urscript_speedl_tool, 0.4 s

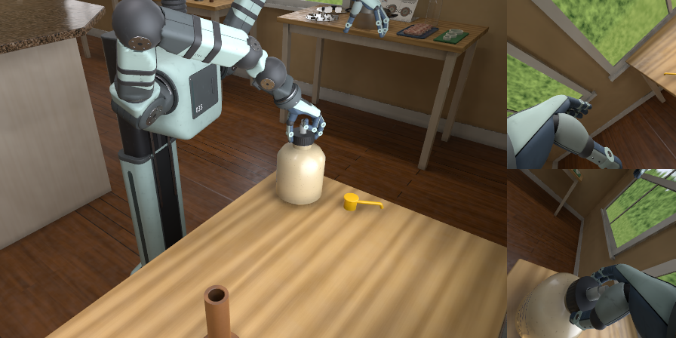R 122 467 888, 0 100 0, 94 0 35, 51, tips 12 8 105, 20 71 105, 5 71 105, -8 35 48. L 305 275 1141, 0 100 0, -90 0 43, 81, tips 13 10 103, 18 -89 104, 3 -89 105, -11 -90 102. Base. Camera 641, 0 54 84, 100 0 0

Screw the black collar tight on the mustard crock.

speedl(in_tool([0.000, -0.002, 0.006, -0.01, 0.01, 2.01]), a=5) # right
rq_move(141) # right
set_thumb([0.003, -0.002, 0.000]) # right
set_index([0.000, 0.000, 0.000]) # right
set_middle([0.000, 0.000, 0.000]) # right
set_ring([0.000, 0.002, -0.002]) # right
speedl(in_tool([-0.001, 0.000, 0.000, 0.00, 0.00, 0.00]), a=5) # left
rq_move(0) # left
set_thumb([0.000, 0.000, 0.000]) # left
set_index([0.000, 0.000, 0.000]) # left
set_middle([0.000, 0.000, 0.000]) # left
set_ring([0.000, 0.000, 0.000]) # left
set_base([0.000, 0.000, 0.000])
